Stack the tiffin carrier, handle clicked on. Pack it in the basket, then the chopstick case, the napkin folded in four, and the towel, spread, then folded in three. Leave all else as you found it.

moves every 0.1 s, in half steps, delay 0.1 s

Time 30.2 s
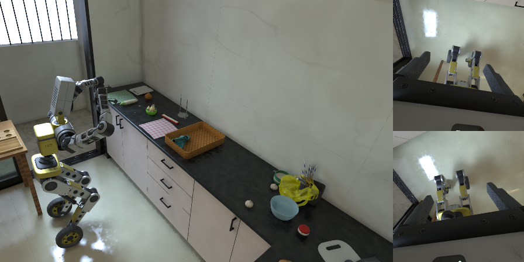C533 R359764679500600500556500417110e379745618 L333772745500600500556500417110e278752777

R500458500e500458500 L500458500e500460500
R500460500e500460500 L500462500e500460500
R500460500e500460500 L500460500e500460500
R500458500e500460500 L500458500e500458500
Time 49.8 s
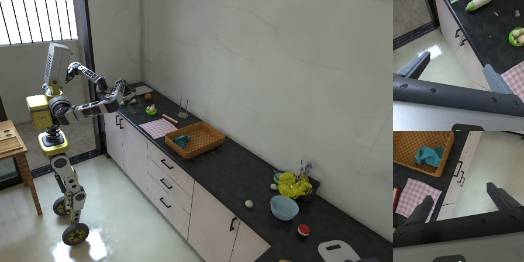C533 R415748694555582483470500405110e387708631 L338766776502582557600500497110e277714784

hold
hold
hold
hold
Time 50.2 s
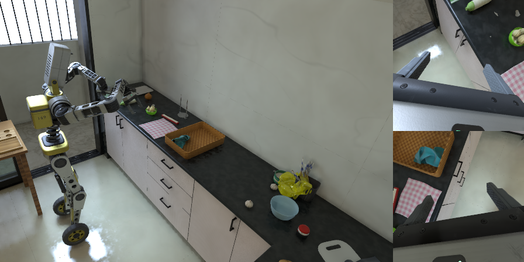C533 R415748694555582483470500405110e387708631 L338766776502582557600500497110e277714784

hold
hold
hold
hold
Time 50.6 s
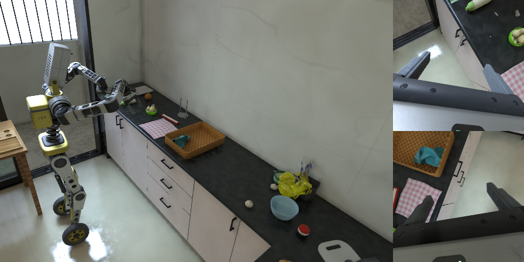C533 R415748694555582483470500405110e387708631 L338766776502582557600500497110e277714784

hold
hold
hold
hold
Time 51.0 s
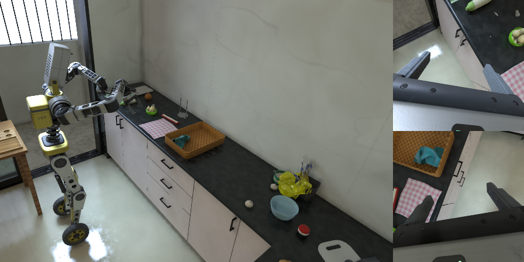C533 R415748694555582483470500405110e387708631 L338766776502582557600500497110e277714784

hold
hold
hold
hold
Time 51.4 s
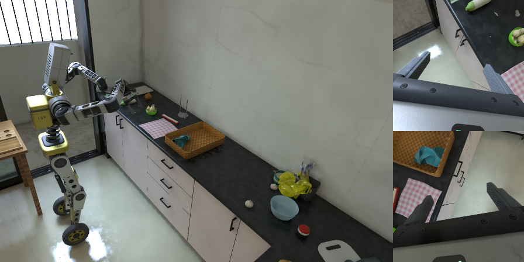C533 R415748694555582483470500405110e387708631 L338766776502582557600500497110e277714784

hold
hold
hold
hold
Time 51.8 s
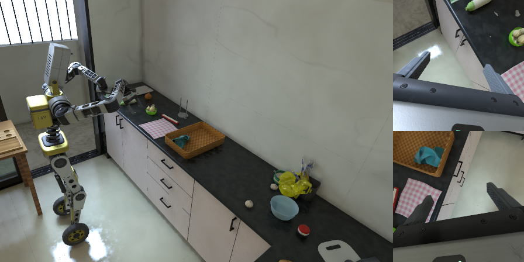C533 R415748694555582483470500405110e387708631 L338766776502582557600500497110e277714784

hold
hold
hold
hold
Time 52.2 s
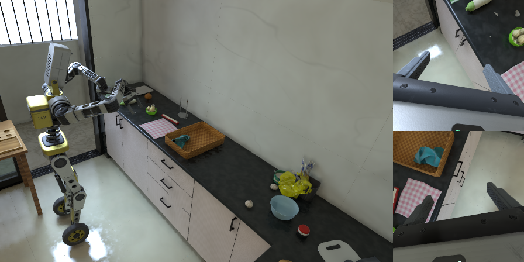C533 R415748694555582483470500405110e387708631 L338766776502582557600500497110e277714784

hold
hold
hold
hold
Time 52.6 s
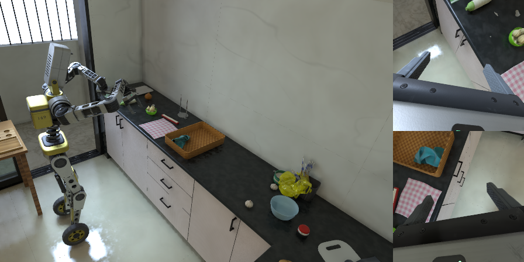C533 R415748694555582483470500405110e387708631 L338766776502582557600500497110e277714784

hold
hold
hold
hold
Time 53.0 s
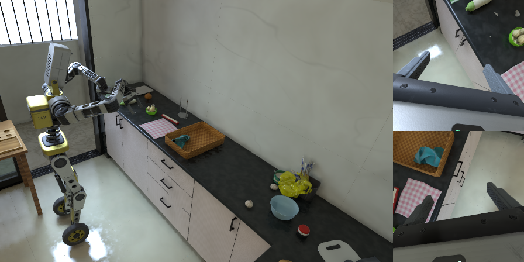C533 R415748694555582483470500405110e387708631 L338766776502582557600500497110e277714784

hold
hold
hold
hold
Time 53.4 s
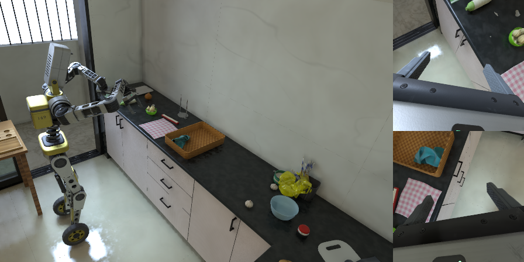C533 R415748694555582483470500405110e387708631 L338766776502582557600500497110e277714784

hold
hold
hold
hold
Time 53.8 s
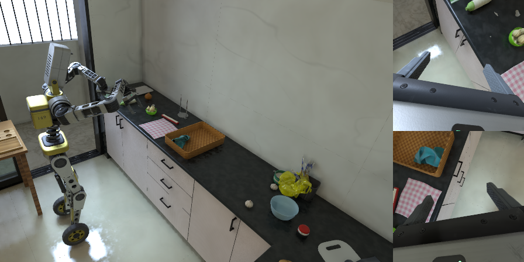C533 R415748694555582483470500405110e387708631 L338766776502582557600500497110e277714784

hold
hold
hold
hold
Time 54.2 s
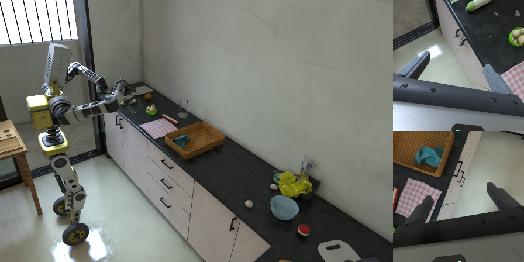C533 R415748694555582483470500405110e387708631 L338766776502582557600500497110e277714784

hold
hold
hold
hold
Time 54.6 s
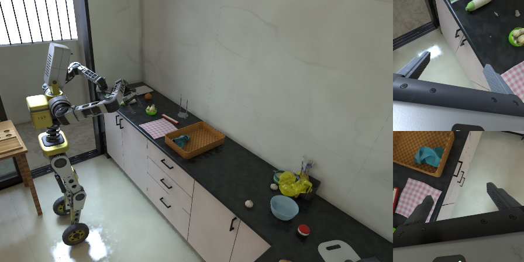C533 R415748694555582483470500405110e387708631 L338766776502582557600500497110e277714784

hold
hold
hold
hold
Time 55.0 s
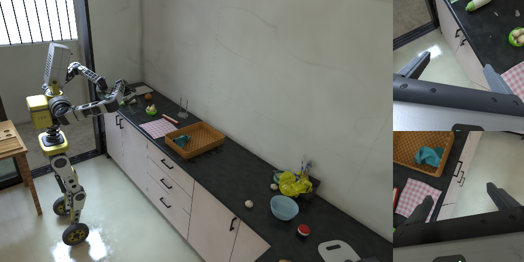C533 R415748694555582483470500405110e387708631 L338766776502582557600500497110e277714784

hold
hold
hold
hold
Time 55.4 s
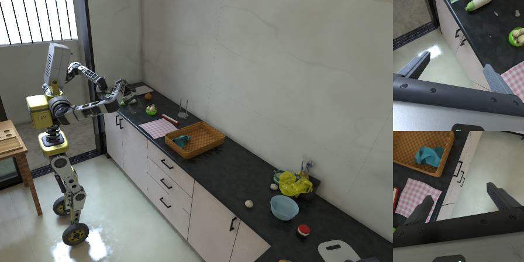C533 R415748694555582483470500405110e387708631 L338766776502582557600500497110e277714784

hold
hold
hold
hold
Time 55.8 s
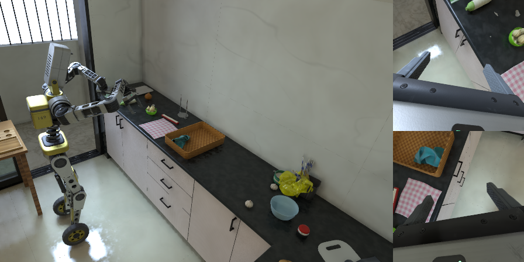C533 R415748694555582483470500405110e387708631 L338766776502582557600500497110e277714784

hold
hold
hold
hold
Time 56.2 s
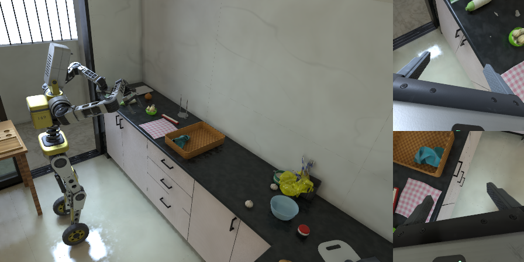C533 R415748694555582483470500405110e387708631 L338766776502582557600500497110e277714784

hold
hold
hold
hold
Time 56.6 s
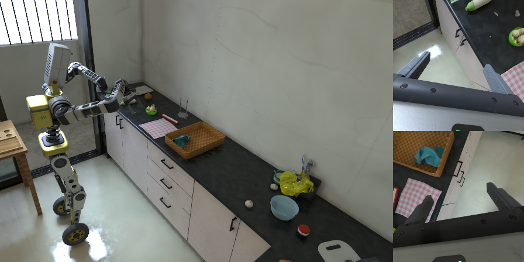C533 R415748694555582483470500405110e387708631 L338766776502582557600500497110e277714784

hold
hold
hold
hold
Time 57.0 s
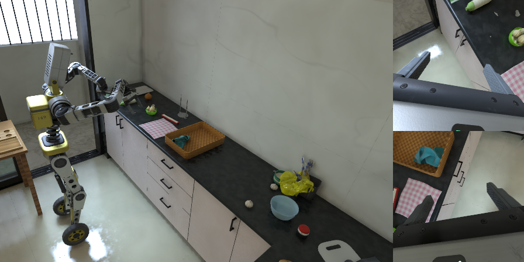C533 R415748694555582483470500405110e387708631 L338766776502582557600500497110e277714784

hold
hold
hold
hold
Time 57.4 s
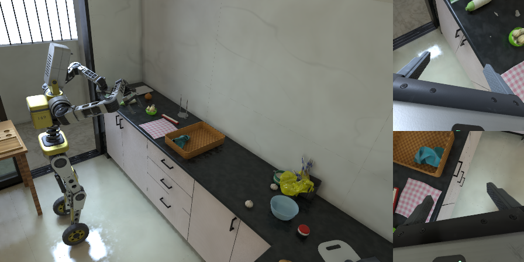C533 R415748694555582483470500405110e387708631 L338766776502582557600500497110e277714784

hold
hold
hold
hold
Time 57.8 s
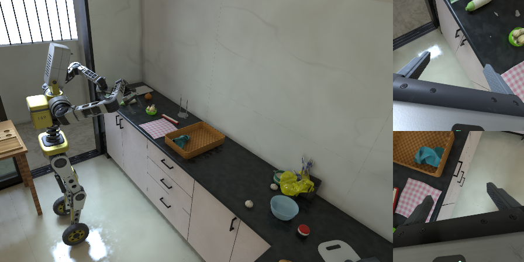C533 R415748694555582483470500405110e387708631 L338766776502582557600500497110e277714784

hold
hold
hold
hold
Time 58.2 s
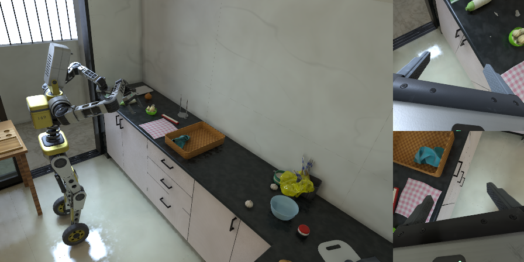C533 R415748694555582483470500405110e387708631 L338766776502582557600500497110e277714784

hold
hold
hold
hold
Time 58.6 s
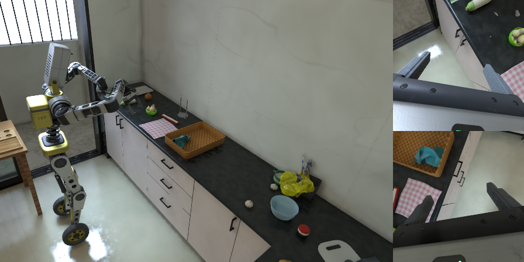C533 R415748694555582483470500405110e387708631 L338766776502582557600500497110e277714784

hold
hold
hold
hold
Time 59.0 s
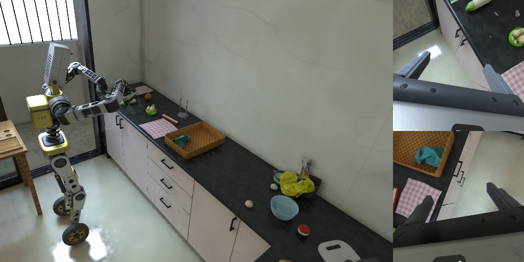C533 R415748694555582483470500405110e387708631 L338766776502582557600500497110e277714784

hold
hold
hold
hold
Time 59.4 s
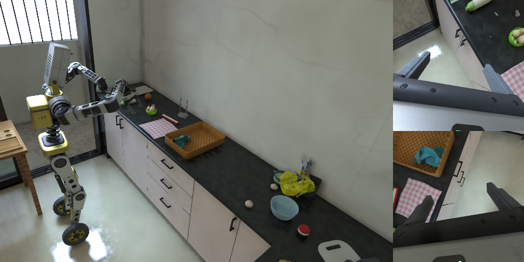C533 R415748694555582483470500405110e387708631 L338766776502582557600500497110e277714784

hold
hold
hold
hold
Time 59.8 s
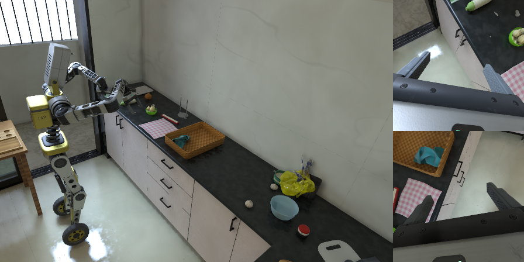C533 R415748694555582483470500405110e387708631 L338766776502582557600500497110e277714784

hold
hold
hold
hold
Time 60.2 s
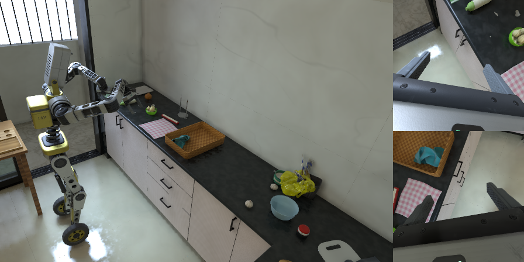C533 R415748694555582483470500405110e387708631 L338766776502582557600500497110e277714784

hold
hold
hold
hold
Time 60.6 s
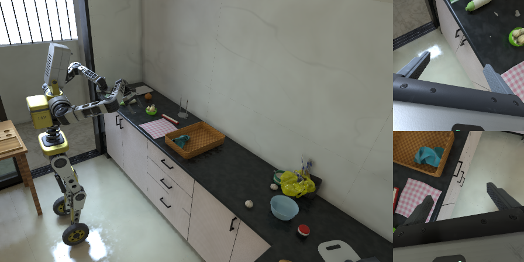C533 R415748694555582483470500405110e387708631 L338766776502582557600500497110e277714784

hold
hold
hold
hold
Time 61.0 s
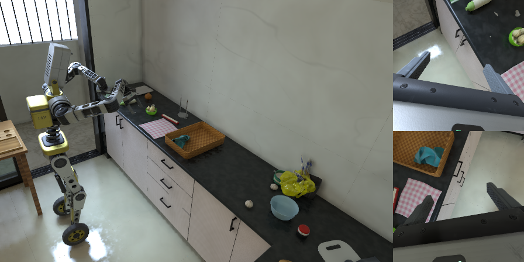C533 R415748694555582483470500405110e387708631 L338766776502582557600500497110e277714784

hold
hold
hold
hold
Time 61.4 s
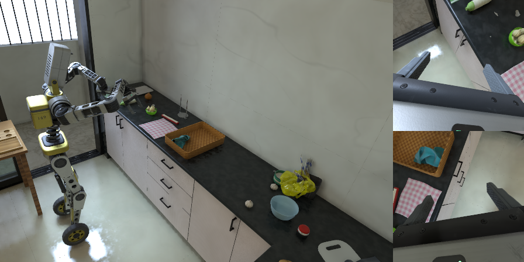C533 R415748694555582483470500405110e387708631 L338766776502582557600500497110e277714784

hold
hold
hold
hold
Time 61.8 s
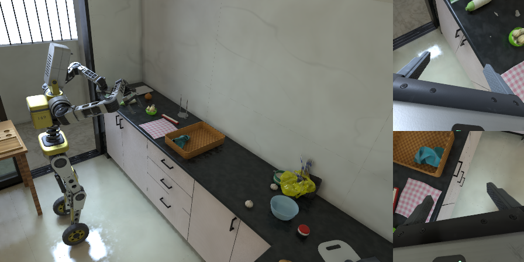C533 R415748694555582483470500405110e387708631 L338766776502582557600500497110e277714784

hold
hold
hold
hold
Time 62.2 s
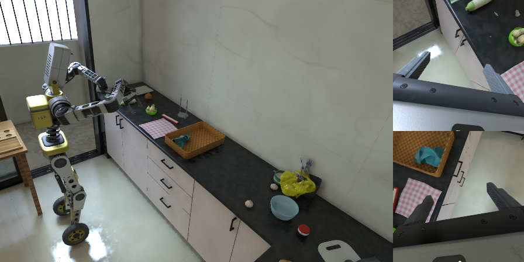C533 R415748694555582483470500405110e387708631 L338766776502582557600500497110e277714784

hold
hold
hold
hold
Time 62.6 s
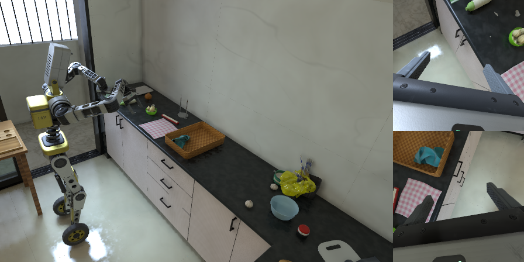C533 R415748694555582483470500405110e387708631 L338766776502582557600500497110e277714784

hold
hold
hold
hold
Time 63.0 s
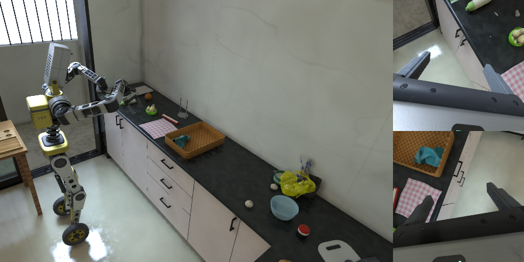C533 R415748694555582483470500405110e387708631 L338766776502582557600500497110e277714784

hold
hold
hold
hold
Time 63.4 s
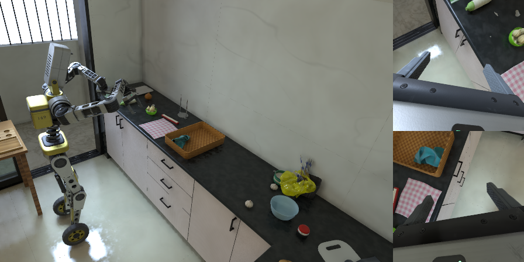C533 R415748694555582483470500405110e387708631 L338766776502582557600500497110e277714784

hold
hold
hold
hold
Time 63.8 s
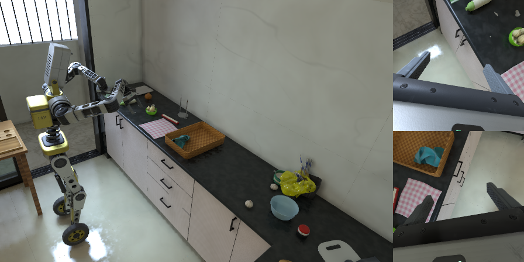C533 R415748694555582483470500405110e387708631 L338766776502582557600500497110e277714784

hold
hold
hold
hold
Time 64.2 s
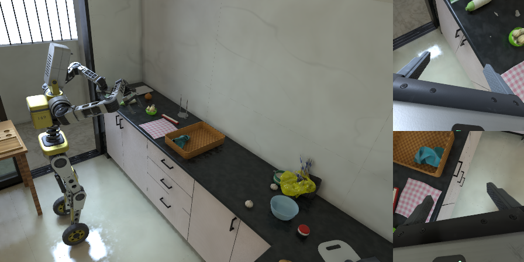C533 R415748694555582483470500405110e387708631 L338766776502582557600500497110e277714784

hold
L494498521502504500500
L487494545504510498500
R498500500 L480492570504514498500
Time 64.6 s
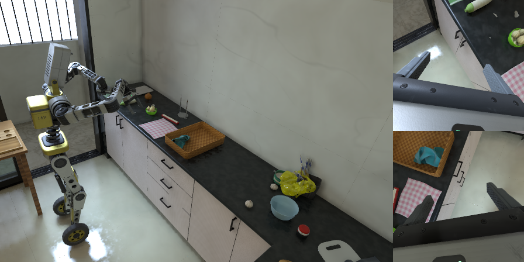C533 R415748694555582483470500405110e387708631 L336765780504581558600500494110e273714786

L476490588506518499500
L473488600508520499500
L471486603508522497500
L470486607508522497500e409514502
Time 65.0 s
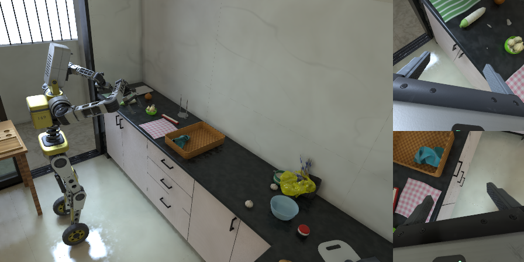C533 R415748694555582483470500405110e387708631 L332763798512578561598499481110e259717788

L470486607508522497500e416516497
L470486607508524499500e424520494
L470486605510522499500e437520491
L473488598508520497500e451516491
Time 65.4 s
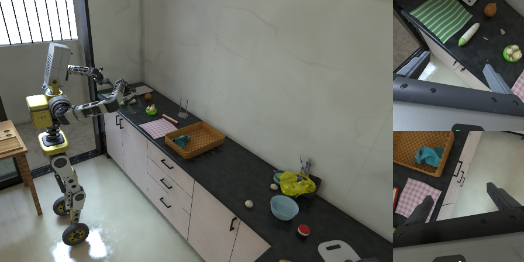C533 R415748694555582483470500405110e387708631 L324760825526574562593499463110e238721788

L477488584508518497500e465514492
L483490565506514499500e475506493
L487494543504510500500
L494496521
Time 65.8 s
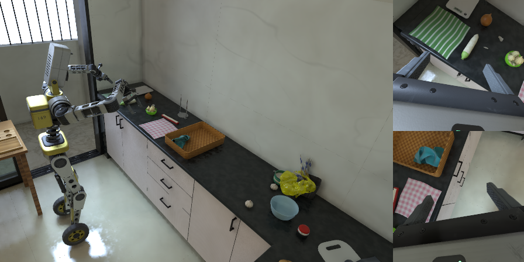C533 R415748694555582483470500405110e387708631 L320758839533571562588500453110e233723786

hold
hold
hold
hold
